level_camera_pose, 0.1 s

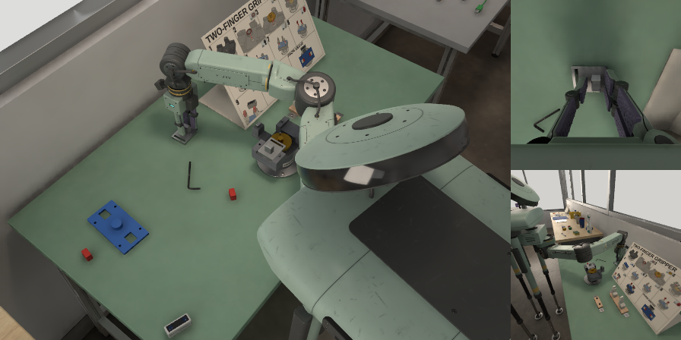R -200 1141 1010, 0 100 0, 55 0 83, 28. Base. Camera 1173, 0 80 60, 100 0 0
R450785502500600500555500583028 B500500500

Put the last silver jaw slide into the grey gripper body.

R450786502
